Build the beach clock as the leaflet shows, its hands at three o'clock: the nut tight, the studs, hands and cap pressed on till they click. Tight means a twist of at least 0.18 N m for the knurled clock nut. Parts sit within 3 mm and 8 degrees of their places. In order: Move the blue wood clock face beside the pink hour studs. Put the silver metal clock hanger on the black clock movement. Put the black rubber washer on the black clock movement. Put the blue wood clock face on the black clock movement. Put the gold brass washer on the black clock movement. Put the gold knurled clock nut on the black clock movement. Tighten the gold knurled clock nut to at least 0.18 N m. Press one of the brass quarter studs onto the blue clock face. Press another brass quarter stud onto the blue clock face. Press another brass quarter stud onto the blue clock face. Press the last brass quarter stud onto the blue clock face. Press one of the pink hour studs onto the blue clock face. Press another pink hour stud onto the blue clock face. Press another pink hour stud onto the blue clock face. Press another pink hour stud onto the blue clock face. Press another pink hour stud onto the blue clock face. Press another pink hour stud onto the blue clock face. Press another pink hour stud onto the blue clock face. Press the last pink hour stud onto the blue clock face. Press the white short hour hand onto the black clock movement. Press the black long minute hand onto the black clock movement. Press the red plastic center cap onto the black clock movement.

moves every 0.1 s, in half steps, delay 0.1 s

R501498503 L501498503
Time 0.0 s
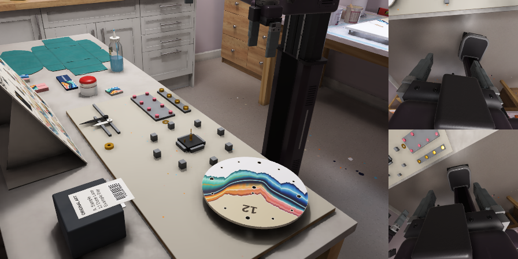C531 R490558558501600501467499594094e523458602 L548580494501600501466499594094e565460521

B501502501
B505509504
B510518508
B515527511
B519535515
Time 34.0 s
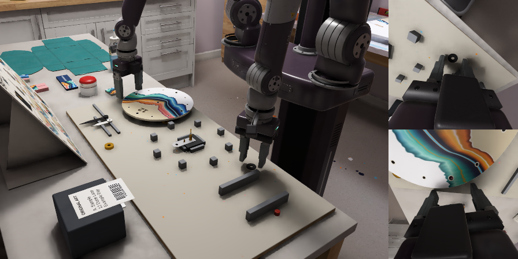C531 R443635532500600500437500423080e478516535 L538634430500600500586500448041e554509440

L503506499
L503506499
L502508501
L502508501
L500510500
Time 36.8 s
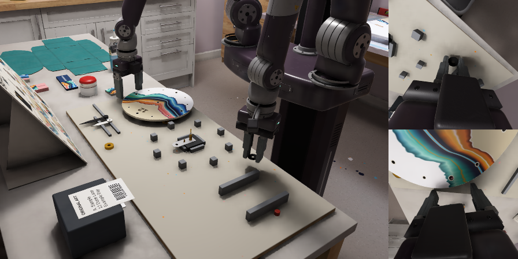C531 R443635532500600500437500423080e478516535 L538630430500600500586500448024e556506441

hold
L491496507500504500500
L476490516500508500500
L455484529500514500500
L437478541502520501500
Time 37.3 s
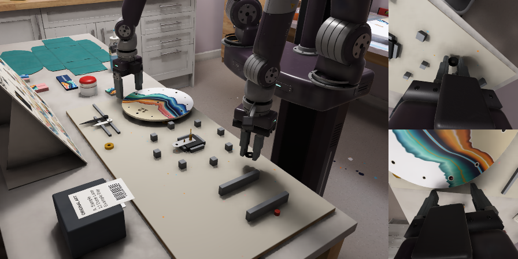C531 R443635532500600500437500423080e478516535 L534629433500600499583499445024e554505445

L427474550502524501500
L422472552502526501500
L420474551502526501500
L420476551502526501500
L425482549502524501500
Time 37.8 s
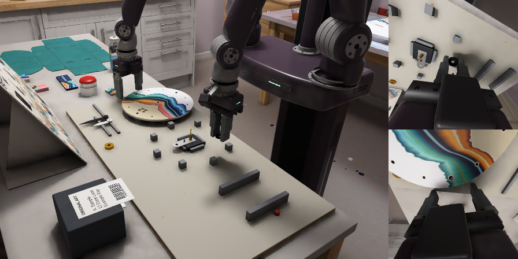C531 R443635532500600500437500423080e478516535 L513622446501600499568499427024e547505454

L434488544504520502500
L452496532503516503500
L467502521501512503500
L483508510
L496512505
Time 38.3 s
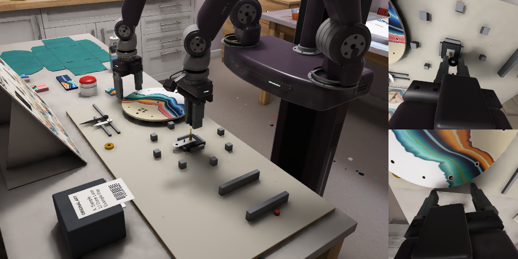C531 R443635532500600500437500423080e478516535 L499621455501600500556499417024e541508459

L500508500
hold
L503500499
hold
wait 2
L504506500
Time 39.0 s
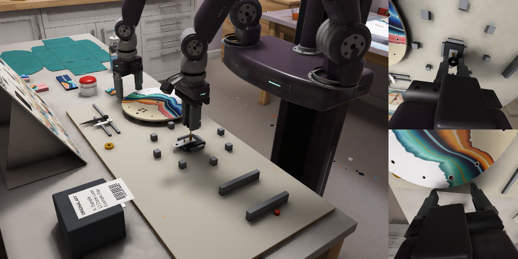C531 R443635532500600500437500423080e478516535 L498623455500600500556500417024e540509459

L504514500
L502514501
L502512501
hold
L503502499
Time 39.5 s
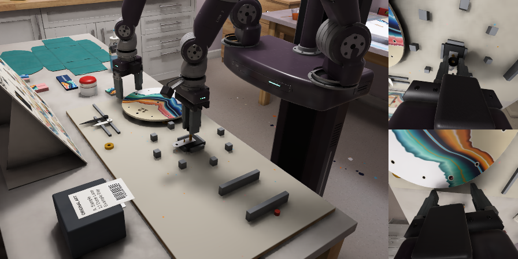C531 R443635532500600500437500423080e478516535 L498626455500600500556500417024e538511458

hold
hold
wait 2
L503502499
L503504499500502500500
L503506499
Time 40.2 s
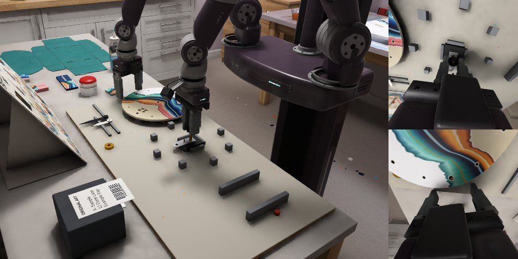C531 R443635532500600500437500423080e478516535 L498627455500600500556500417024e538512458

L503508499
L502510501
L502510501
L503508499
L504510500
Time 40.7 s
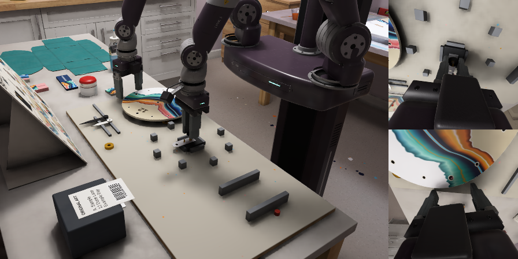C531 R443635532500600500437500423080e478516535 L498630455500600500555500417024e537514458

L503510499
L503508499
L503508499
L502508501
L502510501
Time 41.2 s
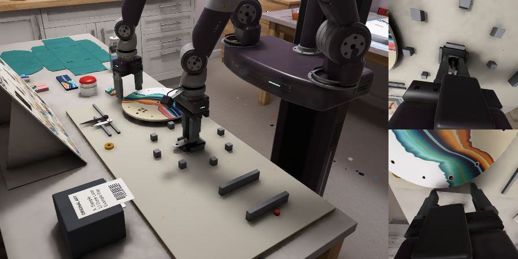C531 R443635532500600500437500423080e478516535 L498633455500600500555500417024e535516458

L503508499
L503498499
hold
hold
hold
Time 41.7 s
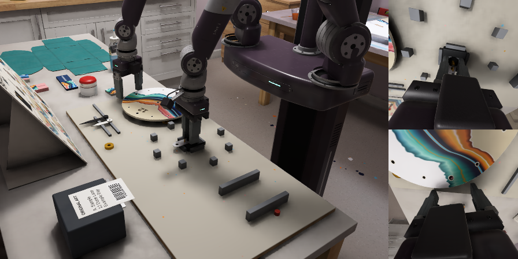C531 R443635532500600500437500423080e478516535 L498634455500600500555500417024e535516458

hold
hold
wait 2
L503496499500500500515
L503496499500500500513
hold
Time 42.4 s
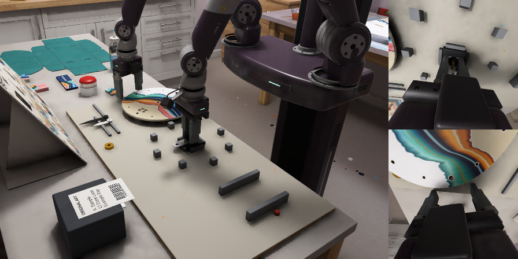C531 R443635532500600500437500423080e478516535 L498633455500600500555500417037e535516458

hold
L502496501
L502484501
L504468500
L504454502
L502450505500498500540
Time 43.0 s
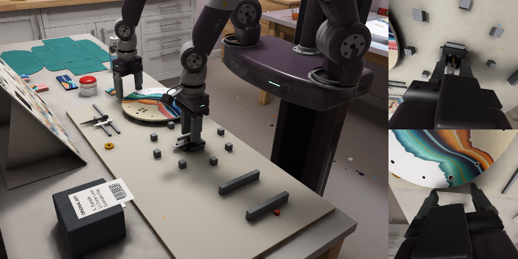C531 R443635532500600500437500423080e478516535 L498629455500600500555500417037e538512459

L502464510500488500540
L502480516500474500532
L501490529502452501500
L502494542502430501500
L502496548500418500500
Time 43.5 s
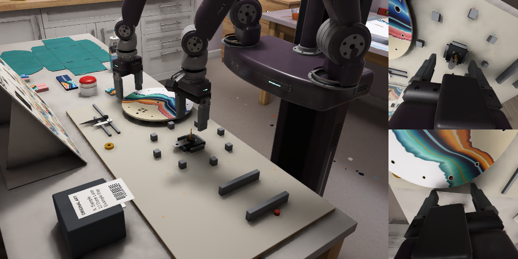C531 R443635532500600500437500423080e478516535 L498622460500600500577500436080e541508462

L502496553503414499500
L503498555503414499500
L501502555502414501500
L502506553502414501500
L505510552503414499500
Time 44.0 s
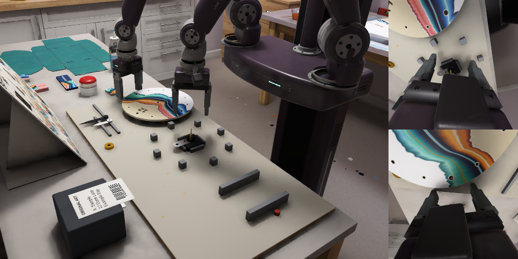C531 R443635532500600500437500423080e478516535 L498622477500600500598500521080e540509471

L503514549503416499500
L501516544502424501500
L503514534502438501500
L503512523502454501500
L503512514500476500500
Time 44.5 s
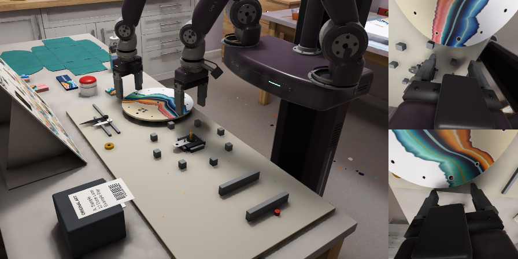C531 R443635532500600500437500423080e478516535 L498626487500600500568500574080e539512477

L501512507500492500500
L501510503
L503510499
hold
L503500499
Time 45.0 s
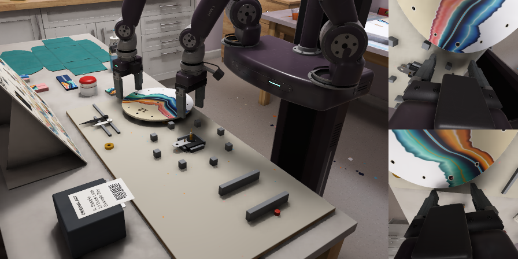C531 R443635532500600500437500423080e478516535 L498629488500600500562500579080e537515478

hold
hold
R508496497 L502510501
R510496496500498500500 L499520502
R508498497 L497522503
R505498498 L496520505
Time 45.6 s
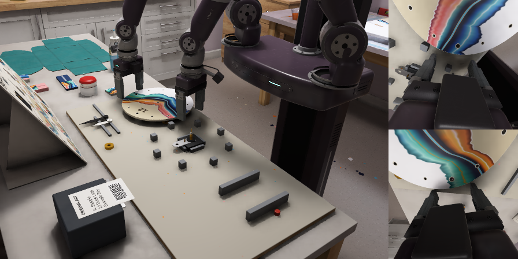C531 R444634531500600500437500422080e479516535 L497633489500600500562500578080e535518479

R509498495 L495510507
R512498492 L492502508
R512498492 L490498509
R512496492 L492498508
L493498506
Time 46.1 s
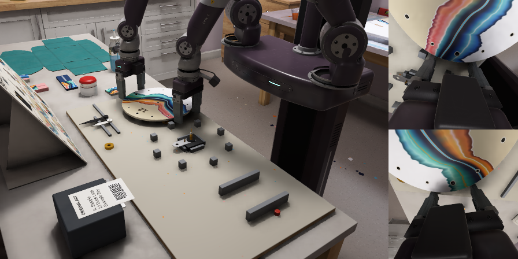C531 R446634530500600500438500422080e479515534 L496635490501600499562500579080e533520480

hold
hold
R511492494 L492488508
R514480493 L492476508
R514462493 L491458507
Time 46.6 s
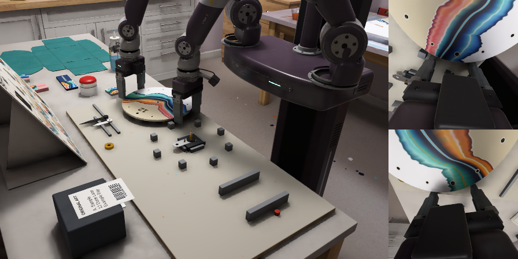C531 R446633530499600500438500422081e481513534 L496634490502600499561500579080e534519480

R516452494 L491446505
R519454486 L494446498
R524462478497504497500 L499454487505504504500
R534476464497508497500 L503468467505508504500
R541488452497512497500 L507480451503510503500
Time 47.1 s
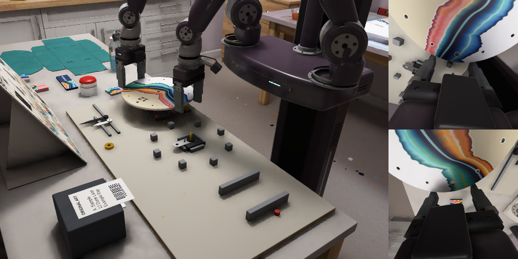C531 R448622528498600500437499423081e488506532 L497623487502600499563500578081e539511476

R547494444497512497500 L511490442503512503500
R550498443497512497500 L512494440502512505500
R551498441497512497500 L512494440502512505500
R551498441498512495500 L513492438501512503500
R551500441497512497500 L513494438501512503500
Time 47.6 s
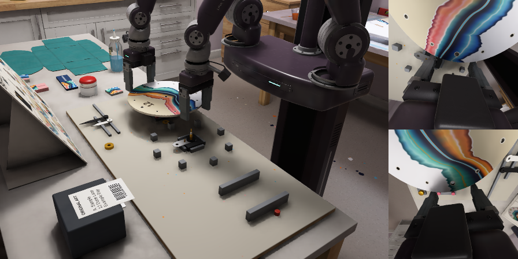C531 R458621514498600501429500429081e493503524 L503622469502600500570499571081e543507465

R551500439495512496500 L512494440500512504500
R551498439495512496500 L512494440500512504500
R549498438497512497500 L510494439502512505500
R549498438497512497500 L512496440502512505500
R550498436494512498500 L512496440500512504500
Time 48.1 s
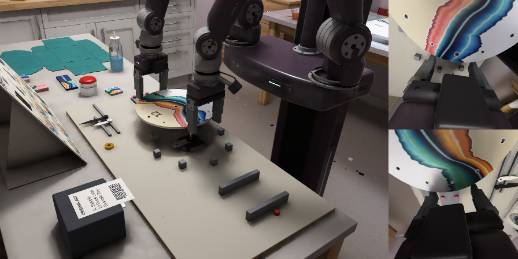C531 R470621499499600502421500438081e499502515 L509622448501600500578499563081e546505455

R548498436494512498500 L512494440501512503500
R548496437495512496500 L510494444501512503500
R544496440494510498500 L510496450501510503500
R539498447494508498500 L509498458501508503500
R531502457493506497500 L505502472503506503500
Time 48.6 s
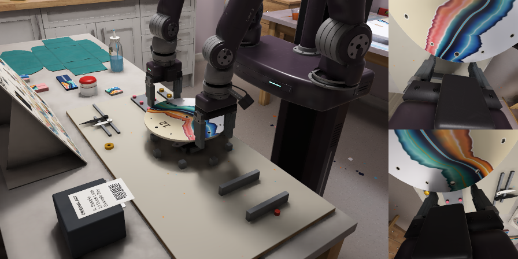C531 R479621486499600503416500446081e505503508 L514622433501600499584499555081e549505446

R520504467 L501504487
R511506479 L496506500501500503500
R508508486 L492508508
L494504510
R507500488
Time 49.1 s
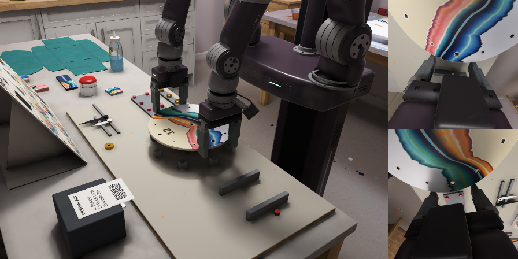C531 R482623483500600502415500448081e505504505 L515624428501600499585499553081e548507444

hold
hold
hold
R505500489496500498500 L491502511
R504506491 L491508511
R504510491 L491510511
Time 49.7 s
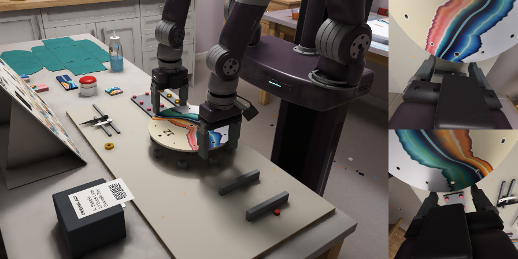C531 R482625483500600502415501448081e504505505 L515625428502600499585499553081e547507443

R505512489 L492510510
R505512489 L494512510
R506512490 L494514510
R506512490 L494512510
R505512489 L494510510
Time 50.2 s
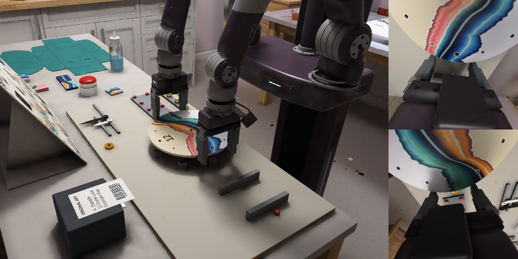C531 R482629483500600502414501448081e502508503 L515630428502600499585499553081e545510443

R505510489 L494510510
R506508490 L494508510
hold
L492498510
hold
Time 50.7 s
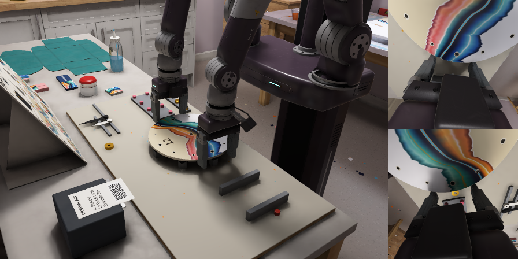C531 R482631483500600502414501448081e501509502 L515632428502600499585499553081e544512442

hold
R504502486 L494502510
R504508486496498500500 L495508511
R503510488 L495510511503498503500
R505508489496498498500 L494508510
hold
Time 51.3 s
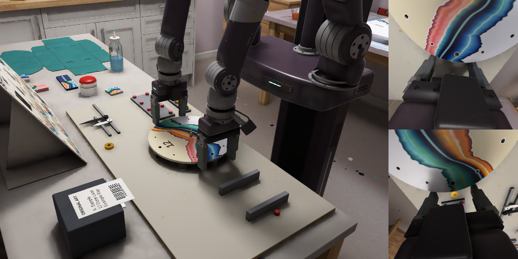C531 R481634483499600502415500447081e500511501 L515634429501600499585500553081e543513442

L494500510
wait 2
R504498495 L498500506
R502498501 L503498499
R496496509 L508496492
R494492515 L512492486
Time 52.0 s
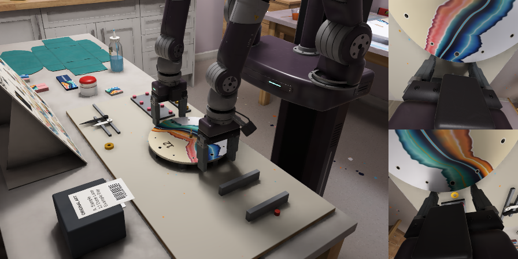C531 R481634483500600501415500447080e500511502 L515634428500600499585500553080e543513441

R495478513 L512476486
R497468507500500500460 L512460488
R497478507500500500460 L522456472500498500500
R494494508500500500460 L535462452500496500500
R494508504500500500487 L539468443
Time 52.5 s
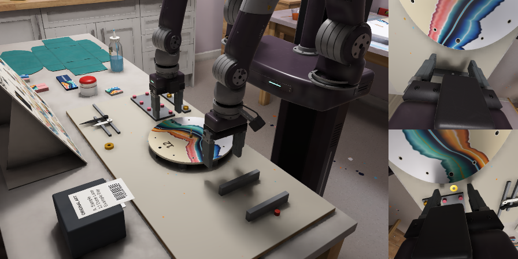C531 R479629486500600500415500447040e500508505 L520626422500600500584500554080e551507438

R497516501 L537472446
R501516503 L528478460498498499500
R501510503 L518486477
R501504503 L510494491
hold
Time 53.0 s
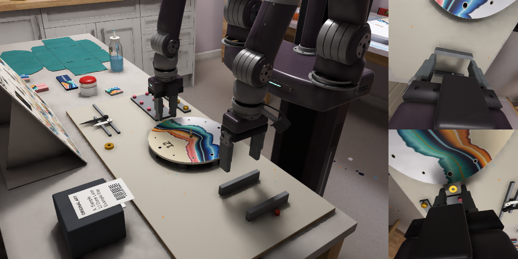C531 R479632486500600500415500447037e499510504 L527620411499600500583500556080e557504434

hold
L502498501
hold
hold
R502500501
R501502503
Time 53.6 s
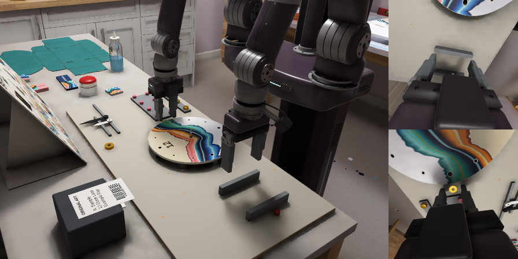C531 R479633486500600500415500447037e499511504 L527620411500600500583500556080e557504434

R500506504
R502508505
R502508505
R501506503
R501506503
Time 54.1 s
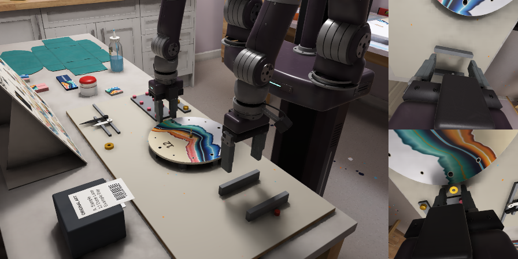C531 R479635487500600500415500447037e497512504 L527620411500600500583500556080e557504434

R501508503
R500508500
R502508501
R502508501
R502508501
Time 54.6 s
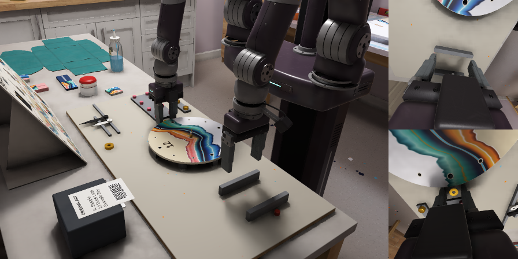C531 R479637487500600500415500447038e496514503 L527620411500600500583500556080e557504435

R502498501
hold
hold
hold
hold
hold
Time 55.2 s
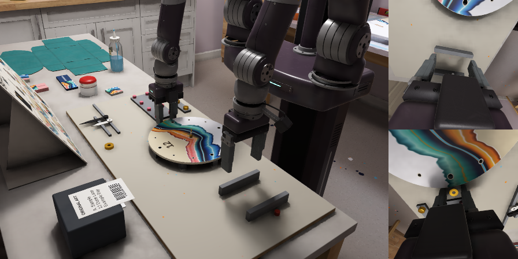C531 R479637487500600500415500447037e496514503 L527620411500600500583500556080e557504435

R499498502500500500478
hold
hold
hold
R502498501
R502488501499500502495
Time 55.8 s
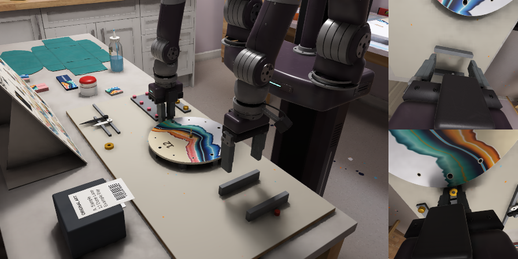C531 R479637487500600500415500447020e496514503 L527620411500600500583500556080e557504434

R502476501
R503468503
R501464503
R501476503
R502490501
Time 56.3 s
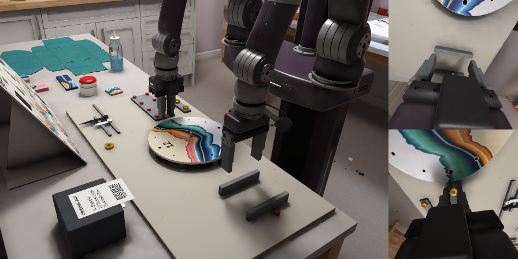C531 R479630487499600500415499447020e500508506 L527620411500600500583500556080e557504434

hold
hold
R502486501
R504472495
R516472478500492500500
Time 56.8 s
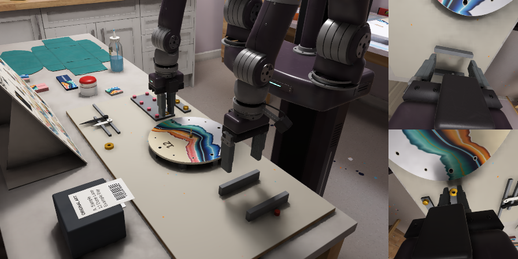C531 R479628487499600500415499447020e502506507 L527620411500600500583500556080e557504434

R528478458501484498500
R542478435501476498500
R553476420498470499500
R558478413498470499500
R555484415499470497500
